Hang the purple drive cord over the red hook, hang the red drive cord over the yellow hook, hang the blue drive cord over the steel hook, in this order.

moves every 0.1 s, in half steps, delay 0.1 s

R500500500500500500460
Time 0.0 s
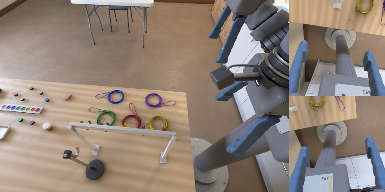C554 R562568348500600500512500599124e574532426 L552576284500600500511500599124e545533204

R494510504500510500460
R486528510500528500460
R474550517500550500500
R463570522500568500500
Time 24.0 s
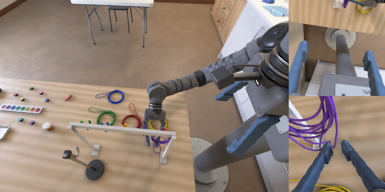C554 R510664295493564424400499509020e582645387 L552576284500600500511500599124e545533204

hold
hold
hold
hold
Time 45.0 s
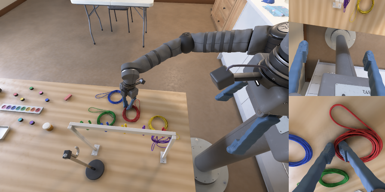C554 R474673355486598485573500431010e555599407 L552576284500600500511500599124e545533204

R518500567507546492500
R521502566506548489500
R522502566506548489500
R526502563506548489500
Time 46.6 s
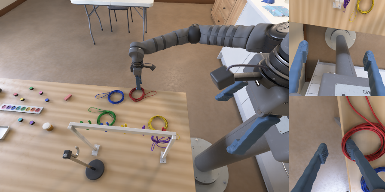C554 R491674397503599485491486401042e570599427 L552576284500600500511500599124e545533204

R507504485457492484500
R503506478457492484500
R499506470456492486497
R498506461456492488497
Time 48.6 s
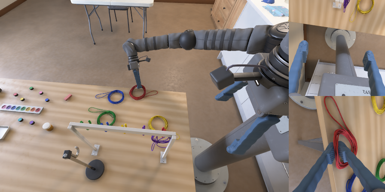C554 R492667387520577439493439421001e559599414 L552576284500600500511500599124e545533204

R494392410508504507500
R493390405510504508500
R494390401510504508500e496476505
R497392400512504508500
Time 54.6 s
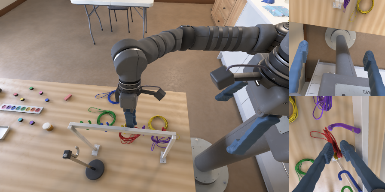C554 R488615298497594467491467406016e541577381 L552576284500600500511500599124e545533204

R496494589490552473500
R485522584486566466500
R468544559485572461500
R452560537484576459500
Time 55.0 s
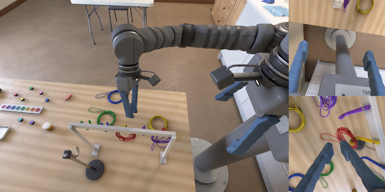C554 R487614311500592461459465416019e544580391 L552576284500600500511500599124e545533204

R440568516484576459500
R436572504483578461500
R433572499485578461500
R431574498485578461500
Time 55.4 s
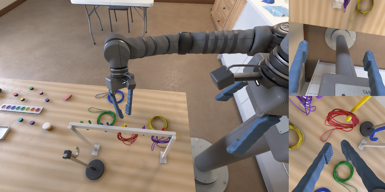C554 R478625314503588452420473446020e545588389 L552576284500600500511500599124e545533204

R430574496485578461500
R430574496485576463500
R438564496487568468500
R448554498490556473500
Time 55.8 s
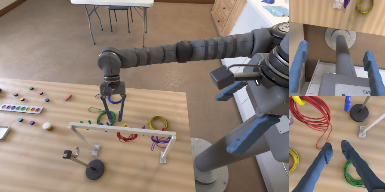C554 R466637314499583444401491487020e544594381 L552576284500600500511500599124e545533204

R466534500495538484500
hold
hold
R498500499499502502500
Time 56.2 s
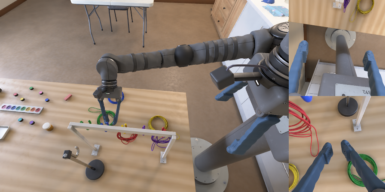C554 R461643314496581441400501508020e544596376 L552576284500600500511500599124e545533204

R498500499
hold
hold
hold
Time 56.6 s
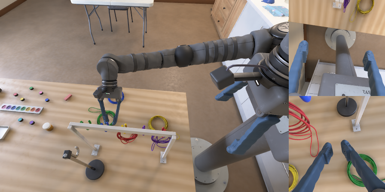C554 R461643314495581441400500509020e544597376 L552576284500600500511500599124e545533204

hold
hold
hold
hold
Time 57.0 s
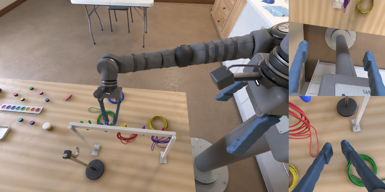C554 R461643314495581441400500509020e544597376 L552576284500600500511500599124e545533204

hold
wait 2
R517516487494500500500e512538508
R537536470487500500500
R562560453477500501500
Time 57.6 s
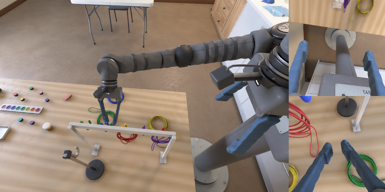C554 R461643313495580441400500509020e544598376 L552576284500600500511500599124e545533204

R573572444472500503500
R576570443470500503500
R564560452474500502500
R542538469
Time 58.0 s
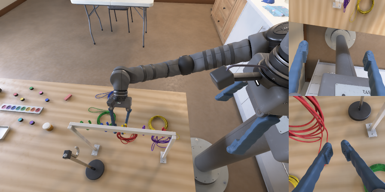C554 R472654305494572430400500509020e553617381 L552576284500600500511500599124e545533204

R522520484
hold
hold
hold
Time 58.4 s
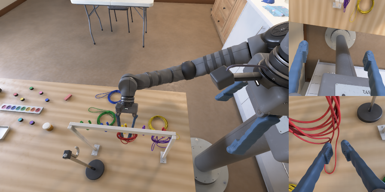C554 R477658301493566426400500509020e558624381 L552576284500600500511500599124e545533204

hold
R494514487
R490528473
R488540460
R491540457
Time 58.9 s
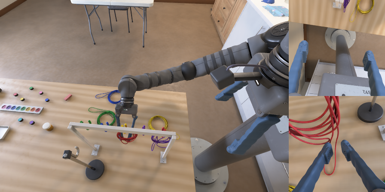C554 R477660299494566425400500509020e558624379 L552576284500600500511500599124e545533204

R495528469
hold
hold
R500502500500502500480
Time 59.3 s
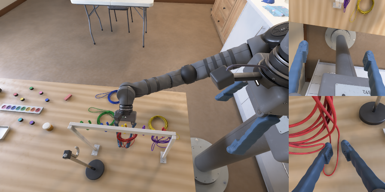C554 R475665294494566425400500508020e557624374 L552576284500600500511500599124e545533204

hold
hold
hold
hold
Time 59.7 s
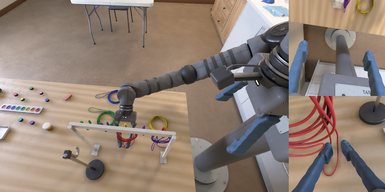C554 R475666294493566425400500509013e557624374 L552576284500600500511500599124e545533204

hold
hold
hold
hold
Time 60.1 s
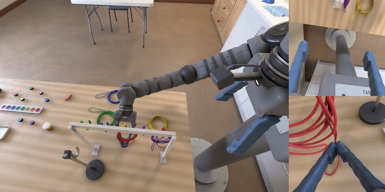C554 R475666294493566425400500509000e557624374 L552576284500600500511500599124e545533204

hold
hold
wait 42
R501496515500500500518
R505492531
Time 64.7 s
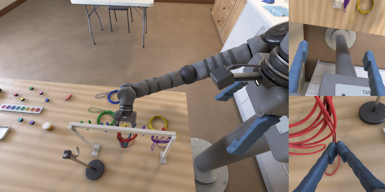C554 R475666294493566425400500509000e557624374 L552576284500600500511500599124e545533204

R507488544
R507486544
R505490531
hold
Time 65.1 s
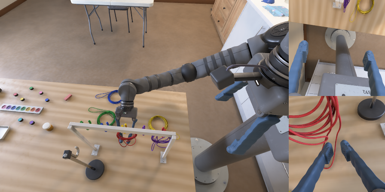C554 R476664299493566426400500509018e559625379 L552576284500600500511500599124e545533204

hold
hold
hold
hold
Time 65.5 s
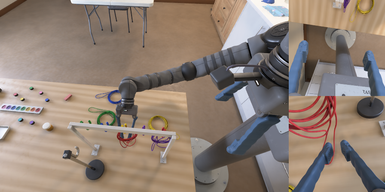C554 R477663301493566425400500509018e559625380 L552576284500600500511500599124e545533204

hold
R497502484
R494506467
R493514451
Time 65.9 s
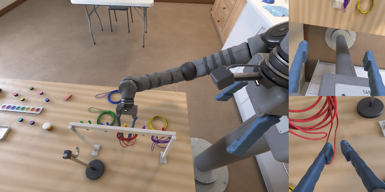C554 R476663301493566425400500509018e559625380 L552576284500600500511500599124e545533204

R494522448
R496526454
R497526463
R497518478
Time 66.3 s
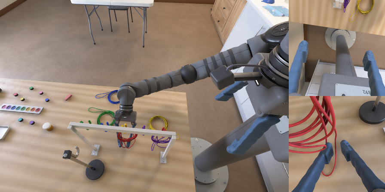C554 R475666293494566425400500509018e557624373 L552576284500600500511500599124e545533204

hold
hold
R500500500
hold
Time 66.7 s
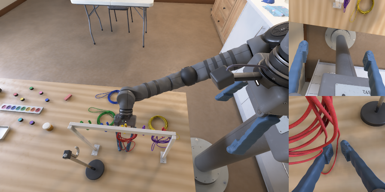C554 R475669290493566425400500509018e557624370 L552576284500600500511500599124e545533204

hold
hold
hold
hold
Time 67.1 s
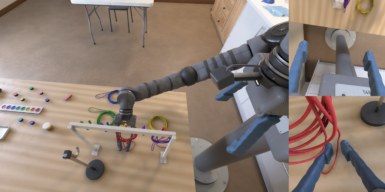C554 R475668290493566425400500509018e557624371 L552576284500600500511500599124e545533204

R498502493
R496502488500500500482
R496502488
R496500492
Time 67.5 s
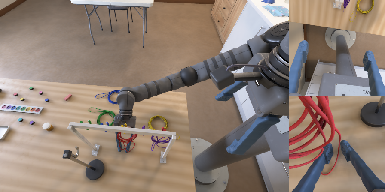C554 R475669289493566425400500509018e557624370 L552576284500600500511500599124e545533204

hold
hold
hold
hold
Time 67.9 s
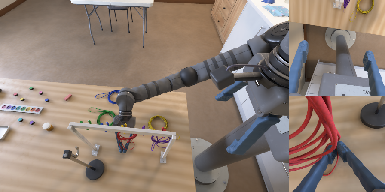C554 R474669288493566425400500509000e556623369 L552576284500600500511500599124e545533204

hold
hold
hold
hold
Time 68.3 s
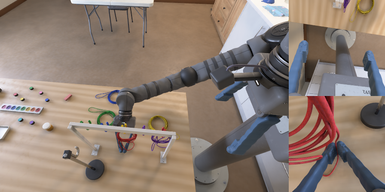C554 R474669288493566425400500509000e556623369 L552576284500600500511500599124e545533204

R503488524501494504500
R505476550504488508500e501496536
R505458580506480513500
R508446597509474518500
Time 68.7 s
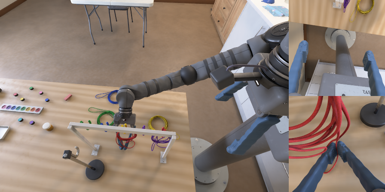C554 R475666293494567426400497505000e556623371 L552576284500600500511500599124e545533204

R511430601511464523500
R516418592514456528500
R515404568518448535500
R517400545519442538500
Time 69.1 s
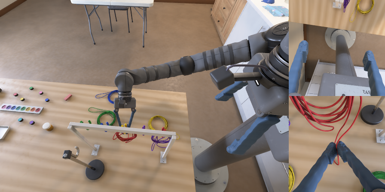C554 R477655309499572430402484485000e555618384 L552576284500600500511500599124e545533204

R517396526520438540500
R518396516522436541500
R517396512522436541500
R516398509522436541500e470410507
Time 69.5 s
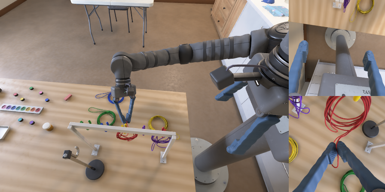C554 R480638313503580440420466451000e550605391 L552576284500600500511500599124e545533204

R513402504522436543500
R509406497522436543500
R506414489522436543500
R502424480522438541500
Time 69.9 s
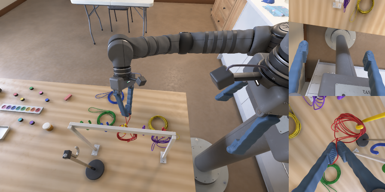C554 R482622314502588452453458422000e546590392 L552576284500600500511500599124e545533204

R500438475520444536500
R497452476516454528500
R497472484509472518500
R499486491505486510500
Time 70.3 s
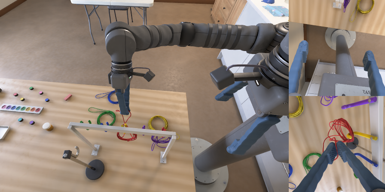C554 R482612310498592462488462408000e543577389 L552576284500600500511500599124e545533204

hold
hold
hold
hold
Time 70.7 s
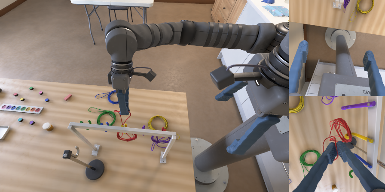C554 R482611309496593463492463407000e543575388 L552576284500600500511500599124e545533204

hold
hold
hold
hold
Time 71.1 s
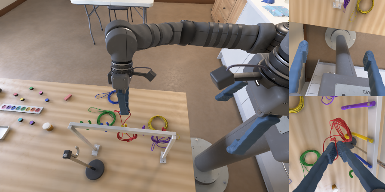C554 R482611309496593463492463408000e543575388 L552576284500600500511500599124e545533204

hold
hold
hold
hold
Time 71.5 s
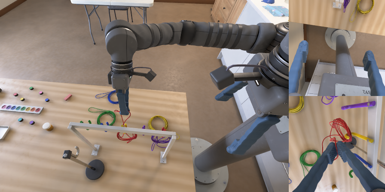C554 R482611310496593463492463408000e543575388 L552576284500600500511500599124e545533204

hold
hold
hold
hold
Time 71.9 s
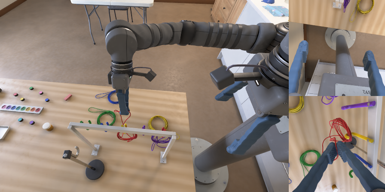C554 R482611310496593463492463408000e543575388 L552576284500600500511500599124e545533204

hold
hold
hold
hold
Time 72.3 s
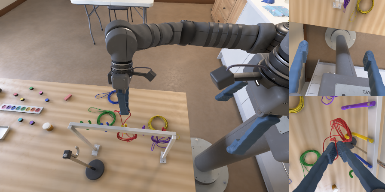C554 R482611310496593463492463408000e543575388 L552576284500600500511500599124e545533204

hold
hold
hold
hold
hold
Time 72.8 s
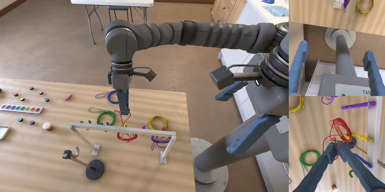C554 R482611310496593463492463408000e543575388 L552576284500600500511500599124e545533204

hold
hold
hold
R499500496
R503500472
